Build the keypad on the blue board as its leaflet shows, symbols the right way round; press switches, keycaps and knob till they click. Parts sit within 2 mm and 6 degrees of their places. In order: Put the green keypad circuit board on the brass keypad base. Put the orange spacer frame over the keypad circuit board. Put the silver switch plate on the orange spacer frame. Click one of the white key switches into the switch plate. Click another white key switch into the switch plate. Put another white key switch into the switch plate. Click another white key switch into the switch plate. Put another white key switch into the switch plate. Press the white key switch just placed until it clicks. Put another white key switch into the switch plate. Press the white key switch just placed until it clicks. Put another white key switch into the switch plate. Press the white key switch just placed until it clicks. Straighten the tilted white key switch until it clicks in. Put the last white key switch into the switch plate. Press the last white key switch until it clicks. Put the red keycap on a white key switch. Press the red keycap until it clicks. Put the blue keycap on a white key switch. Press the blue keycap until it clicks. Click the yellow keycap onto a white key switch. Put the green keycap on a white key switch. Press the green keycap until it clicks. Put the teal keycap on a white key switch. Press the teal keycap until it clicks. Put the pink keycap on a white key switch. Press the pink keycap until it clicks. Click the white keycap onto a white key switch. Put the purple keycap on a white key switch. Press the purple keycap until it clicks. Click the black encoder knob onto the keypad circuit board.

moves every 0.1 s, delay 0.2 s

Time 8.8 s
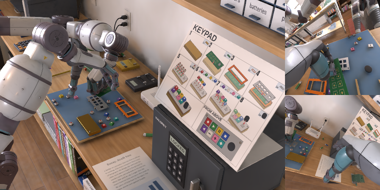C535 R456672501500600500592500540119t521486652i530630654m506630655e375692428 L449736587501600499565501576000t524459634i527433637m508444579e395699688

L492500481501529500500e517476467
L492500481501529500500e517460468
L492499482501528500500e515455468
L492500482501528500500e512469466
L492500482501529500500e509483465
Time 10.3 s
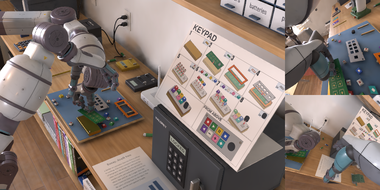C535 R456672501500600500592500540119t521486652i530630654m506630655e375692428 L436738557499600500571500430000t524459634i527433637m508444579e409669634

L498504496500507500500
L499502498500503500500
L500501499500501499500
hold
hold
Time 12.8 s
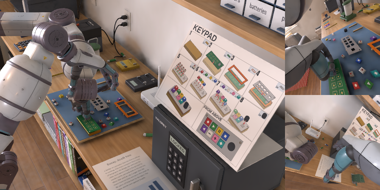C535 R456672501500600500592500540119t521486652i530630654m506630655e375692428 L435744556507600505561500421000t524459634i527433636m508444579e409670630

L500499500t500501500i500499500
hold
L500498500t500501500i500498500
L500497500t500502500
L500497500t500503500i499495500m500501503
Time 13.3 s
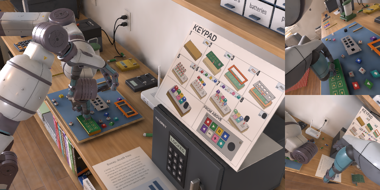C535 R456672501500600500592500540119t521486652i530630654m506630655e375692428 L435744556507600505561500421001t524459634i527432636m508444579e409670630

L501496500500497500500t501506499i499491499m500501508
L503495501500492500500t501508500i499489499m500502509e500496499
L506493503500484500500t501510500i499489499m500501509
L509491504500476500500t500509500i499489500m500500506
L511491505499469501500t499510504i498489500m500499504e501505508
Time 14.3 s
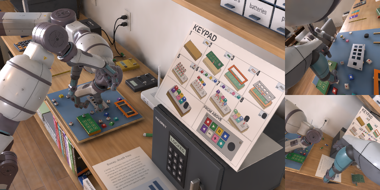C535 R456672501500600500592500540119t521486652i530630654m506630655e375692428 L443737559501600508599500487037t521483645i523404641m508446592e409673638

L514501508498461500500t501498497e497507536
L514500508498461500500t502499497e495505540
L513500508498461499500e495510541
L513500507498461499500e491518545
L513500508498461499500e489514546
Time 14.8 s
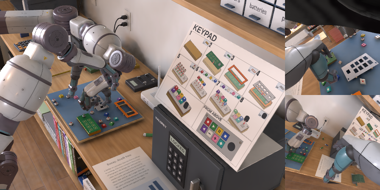C535 R456672501500600500592500540119t521486652i530630654m506630655e375692428 L450736562497600507586499551036t522481642i523403644m508446593e408674652

L513500508498461499500e489503543
L513500508498461499500e487495543
L512500508499461498500e485490542
L512500508499461498500e485484538
L512499507499462498500e486475531
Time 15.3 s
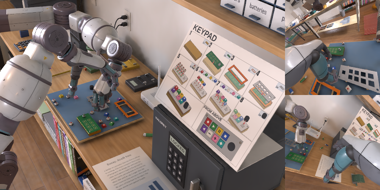C535 R456672501500600500592500540119t521486652i530630654m506630655e375692428 L457737567495600503523499597037t523481641i523403644m508446593e402676678

L512500507499462498500e487468525
L512500507499463498500e489460516
L510500506499467498500e491453506
L509499506500470498500e492450498
L509500505500471498500e494449488
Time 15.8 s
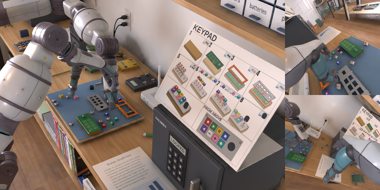C535 R456672501500600500592500540119t521486652i530630654m506630655e375692428 L464736570495600499461499592037t523481641i523403644m508446593e397662687

L509499505500472498500e496461487
L507501505501473498500e499487494
L508500505502472499500e503512501
L511501506502467499500e506521500
L513500507502463498500e508508487
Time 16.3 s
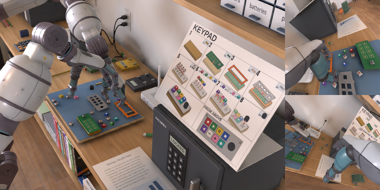C535 R456672501500600500592500540119t521486652i530630654m506630655e375692428 L468736572498600498420499560037t523481641i523403644m508446593e395643684

L513500505502461498500e509496477
L512500505502461499500e511495470
L512502505502462499500e513502467
L512506506503464499500e514522473
L511508505503468500500e515540478
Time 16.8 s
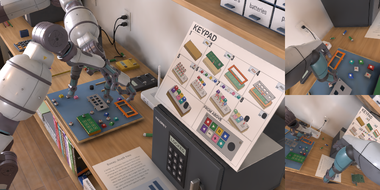C535 R456672501500600500592500540119t521486652i530630654m506630655e375692428 L475736575499600497400499494037t523481641i523403644m508446593e399647677

L509508504503474500500e512541482
L505507503503483500500e508528485
L502504502502490499500e504515491
Le502508496
hold
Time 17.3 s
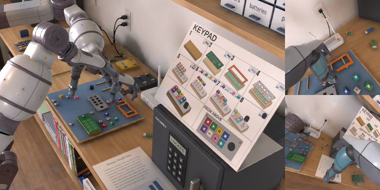C535 R456672501500600500592500540119t521486652i530630654m506630655e375692428 L480740578500600499414499449037t523481641i523403644m508446593e405663667

hold
hold
L501500499
L501501497e501511499
L502503496e502516497
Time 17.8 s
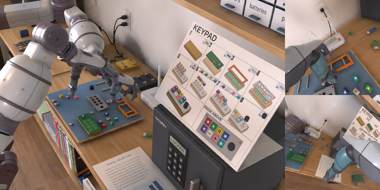C535 R456672501500600500592500540119t521486652i530630654m506630655e375692428 L480740578500600500415500448037t523481641i523403644m508446593e405665666

L503506495e502516496
L502508495e502515495
L501510496e501518498
L501510498e500518500
L500511500e500518500
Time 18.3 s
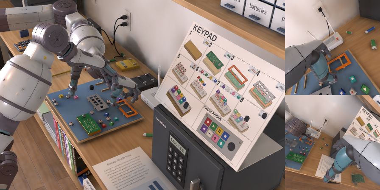C535 R456672501500600500592500540119t521486652i530630654m506630655e375692428 L481743575500600500415500448037t523481641i523403644m508446593e406674664

L500509500e499517501
L499509500e500517499
L499507500e499516501
L500505500e499514500
L500504500500500501500e499509500
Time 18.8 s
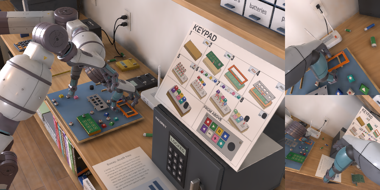C535 R456672501500600500592500540119t521486652i530630654m506630655e375692428 L481747575500600500415500448036t523481641i523403643m508446593e406681664

hold
Li500499500
hold
Lt501498497i501501497
L500504500t502495492i502505492
Lt501495493
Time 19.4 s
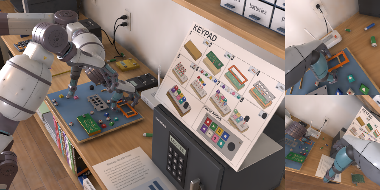C535 R456672501500600500592500540119t521486652i530630654m506630655e375692428 L481747575500600500415500448036t523481641i523403643m508446593e405685664

Lt500497498i500501500
L500500500t499499503i500503502m500500499
Lt499496503i500507502m500501496
Lt500494501i501509499
Lt501493500m500500496
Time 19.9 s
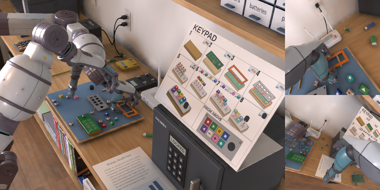C535 R456672501500600500592500540119t521486652i530630654m506630655e375692428 L481748575500600500415500448032t524478637i524405639m508446592e405685664

Lt501492498i501508498m500500496
Lm500500496
Lm500500496
L500500500m500500496
L500499500
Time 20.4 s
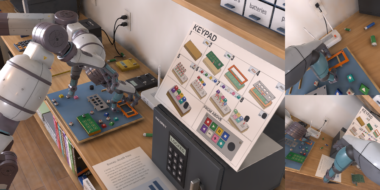C535 R456672501500600500592500540119t521486652i530630654m506630655e375692428 L481748575500600500415500448031t524477638i524406639m508446586e405685664

L500497500m500500496
L500496500500501500500
L499495499500503500500
L498494498500505500500i501507498m500498498
L496492496500510500500
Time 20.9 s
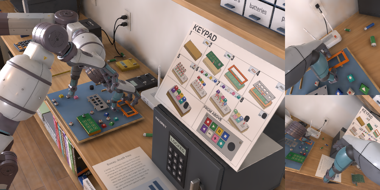C535 R456672501500600500592500540119t521486652i530630654m506630655e375692428 L481747575500600500414500449031t524477638i524406639m508446580e405685665

L494489495500515500500
L491486493500521500500e495489519
L489485491499526500500e494489522
L488486491499528500500e493491523
L488487490499528500500e492494522
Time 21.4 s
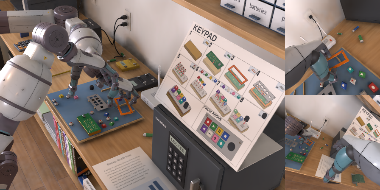C535 R456672501500600500592500540119t521486652i530630654m506630655e375692428 L478742572500600501403500474032t524477638i524406639m508444578e404681670

L488488490499529500500e492496521
L487491489499529501500e493499518
L488495490499529501500e493502517
L488498490499529501500e494503513
L488500490498529501500e495504511
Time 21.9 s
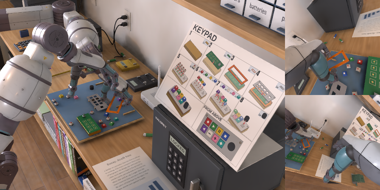C535 R456672501500600500592500540119t521486652i530630654m506630655e375692428 L471736567501600501404500527032t524477638i524406639m508444578e401678680

L488500489498529501500
L488500490499529501500
L488500490499529501500
L488500490499529501500
L488500489499529501500e502511494
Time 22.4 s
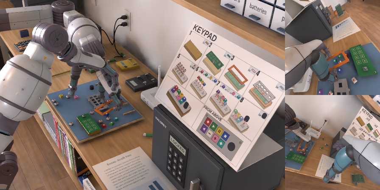C535 R456672501500600500592500540119t521486652i530630654m506630655e375692428 L464735561501600501432500573032t524477638i524406639m508444578e399679685

L488500489499529501500e503513491
L488501489499529501500e504516488
L488501489499529501500e505517484
L488500489500529501500e506515480
L488500489500529501500e507513477
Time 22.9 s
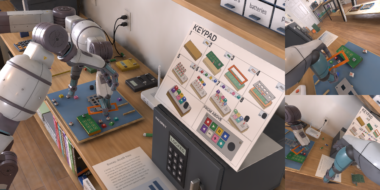C535 R456672501500600500592500540119t521486652i530630654m506630655e375692428 L458735556501600500479500598032t524477638i524406638m508444578e400686682

L487501489500529501500e509508473
L487501489500529501500e509494475
L488500489500529501500e510480474
L488499489501529501500e510481470
L488500489501529501500e509492467
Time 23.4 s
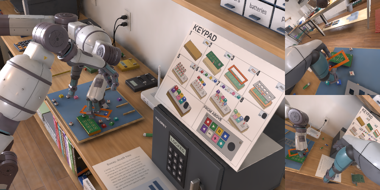C535 R456672501500600500592500540119t521486652i530630654m506630655e375692428 L451736551501600499533500595032t524477638i524406638m508444578e403690670

L488502489500528501500e508501466
L488504490500527501500e506503467
L489506491501523501500
L491507492501519501500
L495507495501513500500
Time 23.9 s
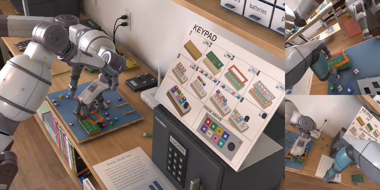C535 R456672501500600500592500540119t521486652i530630654m506630655e375692428 L445736545501600499575501566032t524477638i524406638m508444578e407686655

L497505497501508500500
hold
hold
hold
L500502501501500500500
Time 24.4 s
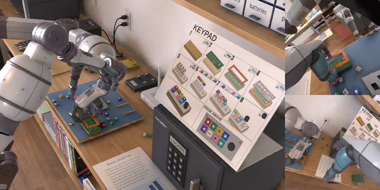C535 R456672501500600500592500540119t521486652i530630654m506630655e375692428 L443739543500600499585500552032t524477638i524406638m508444578e408688646

L501504502501500499500
L501506503501499499500
L500507503
L500508501
L500509500e500501500
L500509500
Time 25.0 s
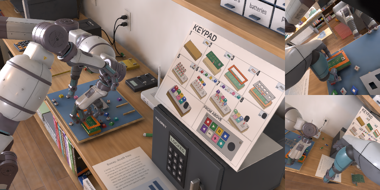C535 R456672501500600500592500540119t521486652i530630654m506630655e375692428 L443742545501600501585499553032t524477638i524406638m508444578e408689647

L500508500
L500506500
L500504500
hold
hold
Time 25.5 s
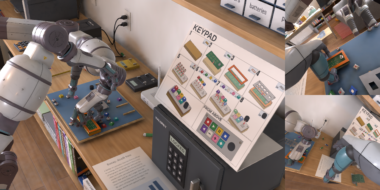C535 R456672501500600500592500540119t521486652i530630654m506630655e375692428 L443746544501600501585499553032t524477638i524406638m508444578e408690647

hold
Lt500496499i500503499
L500499500t500501500i500501500
L500498500t500501501i500500501
L500497500t499501502i500500502
L500497500t499499502i500499503
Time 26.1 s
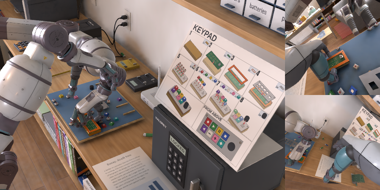C535 R456672501500600500592500540119t521486652i530630654m506630655e375692428 L443746544501600501585499553033t523478638i524406638m508444578e408690647

L500496500t498499502i499499503
L500496500t499499502i499499503
L500495501t498500502
L500493502500497500500t501502502m500501504
L501490504500492500500t501502501i500499500m500502508
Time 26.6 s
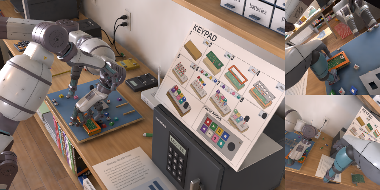C535 R456672501500600500592500540119t521486652i530630654m506630655e375692428 L443744544501600501585499553034t522479641i523404643m508444578e408689647

L501489508500484500500m500502509e498493524
L501489511500477500500t501501499m500501509e495493535
L501490516500470500500m500500506e491494546
L501491519499464500500m500499504e488492553
L502495520499461500500m500499502e485490554
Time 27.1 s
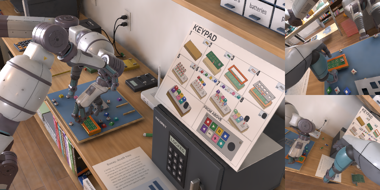C535 R456672501500600500592500540119t521486652i530630654m506630655e375692428 L443739547501600502571498570036t523481642i523403644m508446588e407687656

L502498520498461500500e483486551
L501499520498461500500m500500501e482480547
L501500520499462500500e482474542
L501500518499463500500e484469533
L501500517499465499500
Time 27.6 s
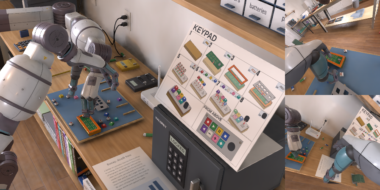C535 R456672501500600500592500540119t521486652i530630654m506630655e375692428 L444737558500600502509498600037t523481642i523403644m508446592e400678683

L501499517499467499500e487475521
L500500516499468499500e489503520
L501501517500467500500e492523516
L502501518500464500500e495518509
L502500519501461499500
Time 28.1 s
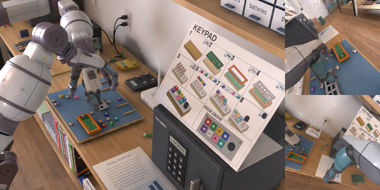C535 R455672501500600500592500540119t521486652i530630654m506630655e375692428 L445737568499600500442499581037t523481642i523403644m508446593e392671698

L501500518501461499500
L501500518501461499500e504498494
L501500519502461499500e508496487
L502501519502461499500e510497483
L502503518502462500500e511500481
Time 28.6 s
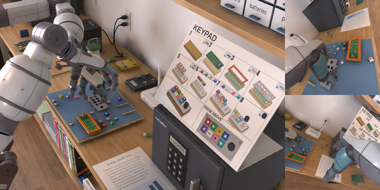C535 R456672501500600500592500540119t521486652i530630654m506630655e375692428 L446737578499600498403499523037t523481642i523403644m508446593e392672697

L502504517502464500500e512496478
L501506515502468500500e511493479
L501506512503474500500e509497483
L500505509503482500500e507501487
L500504505502490500500e505502490
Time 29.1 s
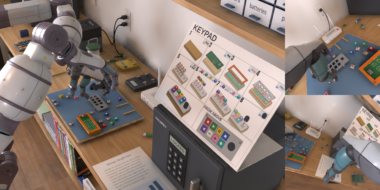C535 R456672501500600500592500540119t521486652i530630654m506630655e375692428 L447738587500600498407499464037t523481642i523403644m508446593e396671691

hold
L500501500501499501500
hold
hold
L500500499
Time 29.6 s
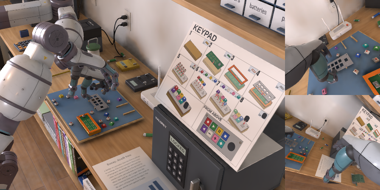C535 R456672501500600500592500540119t521486652i530630654m506630655e375692428 L447740589500600500415500448037t523481642i523403644m508446593e398672687

L501501498
L502503496
L502505494
L502507495
L501509497
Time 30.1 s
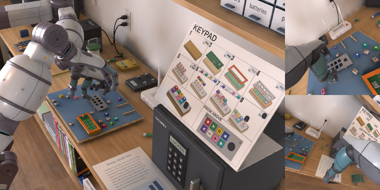C535 R456672501500600500592500540119t521486652i530630654m506630655e375692428 L447740588500600500415500447037t523481642i523403644m508446593e398673686

L500510499
L500511499
L500510500
L500509500
L500506500e500500500
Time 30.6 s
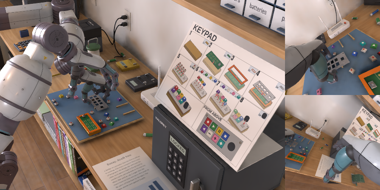C535 R456672501500600500592500540119t521486652i530630654m506630655e375692428 L448745587500600500415500448037t523481642i523403644m508446593e399676684

L500504500
L500503500
hold
hold
L500504500t501496494i501503494
